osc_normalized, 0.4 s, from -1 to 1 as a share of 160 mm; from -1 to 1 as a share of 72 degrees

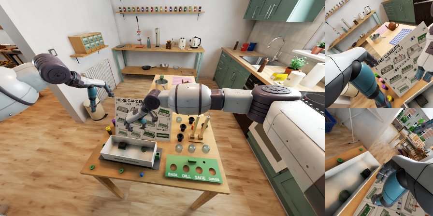R 576 220 177, 14 3 -99, -20 98 1, 52, tips 21 22 153, 33 94 155, 9 94 155. L 603 400 347, 0 0 -100, -98 20 0, 119, tips 22 14 152, 30 -130 154, 6 -130 154. Base. Camera 161 10 714, 75 9 -65, 12 -99 0

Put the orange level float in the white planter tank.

[0.224, -0.517, 0.169, -0.005, 0.001, 0.165, 0.13, 0.000, 0.000, 0.000, 0.000, 0.000, 0.000, 0.000, 0.000, 0.000, 0.000, 0.000, 0.000, 0.000, 0.000, 0.000, -1.00, 0.000, 0.000, 0.000, 0.000, 0.000, 0.000, 0.000, 0.000, 0.000, 0.000, 0.000, 0.000]
